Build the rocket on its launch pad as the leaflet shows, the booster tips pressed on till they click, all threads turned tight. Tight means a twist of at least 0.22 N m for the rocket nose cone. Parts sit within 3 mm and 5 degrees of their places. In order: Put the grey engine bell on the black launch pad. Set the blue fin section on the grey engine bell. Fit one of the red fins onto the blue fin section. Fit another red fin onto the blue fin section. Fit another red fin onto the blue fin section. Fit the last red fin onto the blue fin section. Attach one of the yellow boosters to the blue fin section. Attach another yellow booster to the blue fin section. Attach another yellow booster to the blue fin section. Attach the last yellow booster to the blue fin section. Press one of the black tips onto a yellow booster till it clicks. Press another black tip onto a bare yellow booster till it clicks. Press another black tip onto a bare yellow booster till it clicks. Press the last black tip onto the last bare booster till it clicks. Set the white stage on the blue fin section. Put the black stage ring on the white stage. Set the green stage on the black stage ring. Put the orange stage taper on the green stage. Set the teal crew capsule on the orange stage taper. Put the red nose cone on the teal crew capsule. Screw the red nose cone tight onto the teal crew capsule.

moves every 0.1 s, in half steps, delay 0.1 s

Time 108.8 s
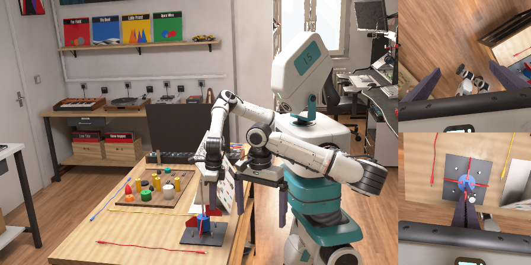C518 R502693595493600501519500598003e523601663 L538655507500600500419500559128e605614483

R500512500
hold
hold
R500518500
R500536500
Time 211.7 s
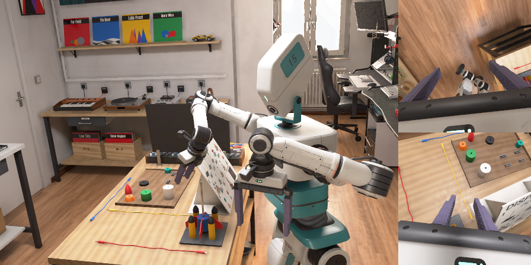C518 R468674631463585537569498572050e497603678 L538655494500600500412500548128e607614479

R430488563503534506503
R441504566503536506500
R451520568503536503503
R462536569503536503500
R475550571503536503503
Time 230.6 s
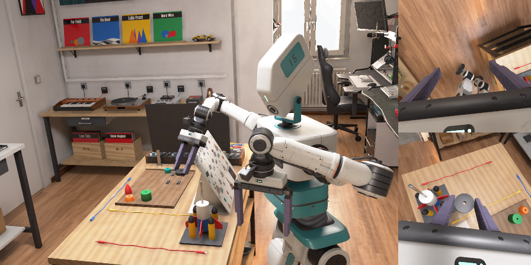C518 R472663623462582458426500568051e516616724 L538655494500600500412500548128e607614479

R547472433500462500500e479476468
R549472432499464499500e476480465
R549472432499464499500e477478462
R547474433500462500500e477480459
R544478439499464499500e477486459
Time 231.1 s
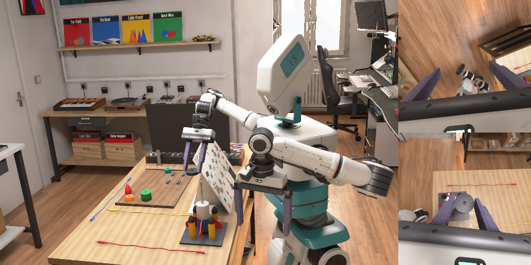C518 R485656604479583448407500538051e510609714 L538655494500600500412500548128e607613479

R534498454499474499500
R523516471497484500500
R512514486499492501500
hold
hold
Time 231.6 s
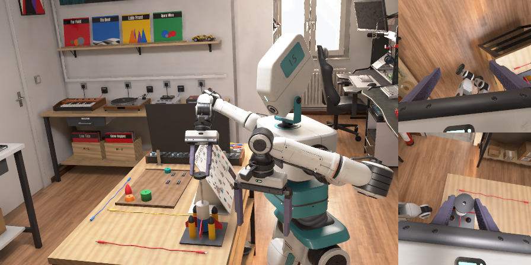C518 R492656595489582444402500521051e506608707 L538655494500600500412500548128e607614479

hold
R499504501499500499500
R500506500497500500500
R501510501
R501516501
R500518500
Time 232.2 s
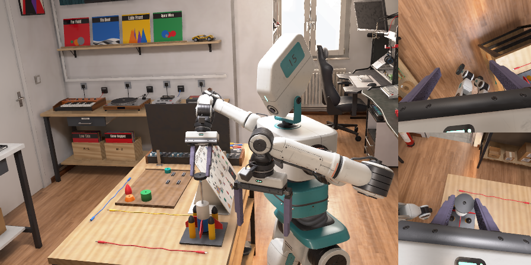C518 R492657595489582444402501521051e506609708 L538655494500600500412500548128e607614479

R500522500
R500536500
R500564500
R497576500
R500584500e490526501
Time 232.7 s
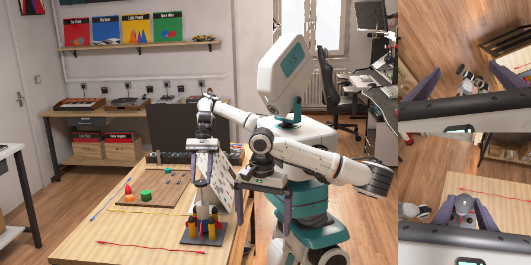C518 R492667595489582444402501521051e504612708 L538655494500600500412500548128e607614479

R500578500e492522500
R500562500
R501540501
R501522501
R500510500
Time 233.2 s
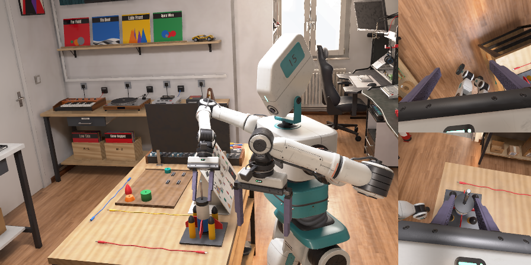C518 R492685595488582443402500521051e502619708 L538655494500600500412500548128e607614479

hold
hold
R500506500501500499510
hold
hold
R500502500499500499500
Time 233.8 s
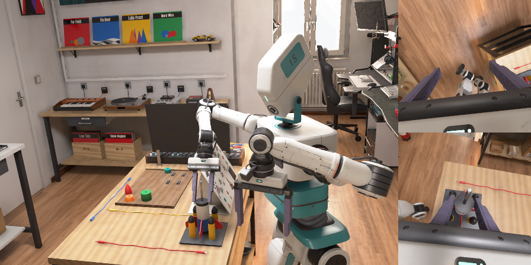C518 R492686595488582444402500521060e502619707 L538655494500600500412500548128e607614479

R503496503
R503478516
R501458528
R489448548500508500500
R471448564503516500500
